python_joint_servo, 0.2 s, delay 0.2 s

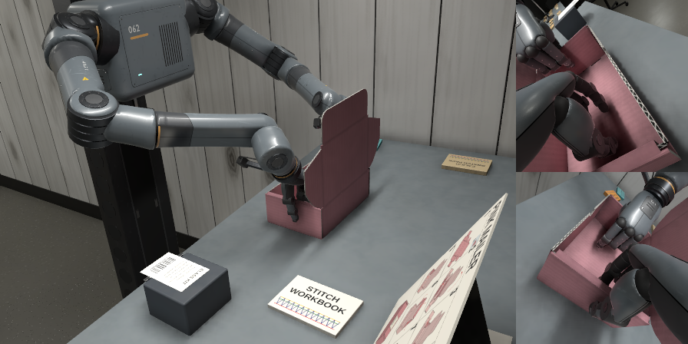R joints 55 43 -70 88 91 -48 -44, 559 -42 48, 4 -3 -100, 4 100 -3, 3, tips 16 26 124, 24 46 120, 6 45 59, -14 42 57. L joints 35 40 -46 86 83 -64 -58, 541 112 18, 0 2 -100, 0 100 2, 25, tips 16 -15 123, 26 -70 123, 6 -44 73, -13 -41 65. Torso joints 693. Base. Camera 1089 -875 627, -55 72 -43, 81 58 -8
right.servo_j([0.951, 0.745, -1.215, 1.535, 1.582, -0.840, -0.765])
right.gripper.move(0.003)
right.move_thumb(0.016, 0.026, 0.124)
right.move_index(0.024, 0.046, 0.120)
right.move_middle(0.006, 0.045, 0.059)
right.move_ring(-0.014, 0.042, 0.057)
left.servo_j([0.612, 0.698, -0.804, 1.507, 1.449, -1.120, -1.008])
left.gripper.move(0.025)
left.move_thumb(0.016, -0.015, 0.123)
left.move_index(0.026, -0.070, 0.123)
left.move_middle(0.006, -0.044, 0.073)
left.move_ring(-0.013, -0.041, 0.065)
torso.move(0.693)
base.move(0.000, 0.000, 0.000)

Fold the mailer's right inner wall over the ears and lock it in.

right.servo_j([0.943, 0.747, -1.195, 1.521, 1.623, -0.859, -0.793])
right.gripper.move(0.000)
right.move_thumb(0.020, 0.060, 0.111)
right.move_index(0.023, 0.028, 0.109)
right.move_middle(0.006, 0.045, 0.064)
right.move_ring(-0.013, 0.042, 0.057)
left.servo_j([0.602, 0.679, -0.808, 1.464, 1.465, -1.110, -1.048])
left.gripper.move(0.027)
left.move_thumb(0.017, -0.017, 0.123)
left.move_index(0.026, -0.076, 0.125)
torso.move(0.691)
